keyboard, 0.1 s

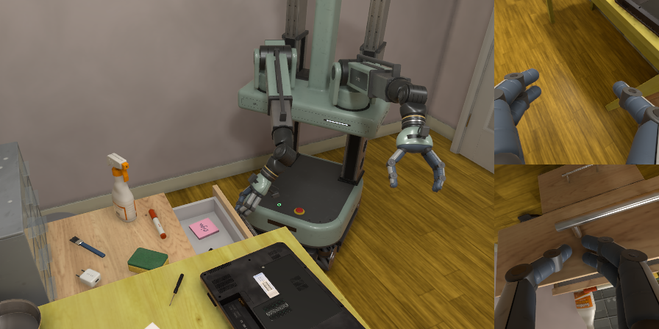R -21 940 1157, -62 72 -31, 26 -18 -95, 12, tips 0 -15 145, 12 14 147, -12 14 146. L 433 638 895, -8 64 -76, -100 -1 10, 89, tips 0 54 146, 12 -53 147, -12 -53 147. Camera 1000, 0 55 84, 100 -1 0

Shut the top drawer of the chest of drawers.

R> a20 f1 s10 k1 e1
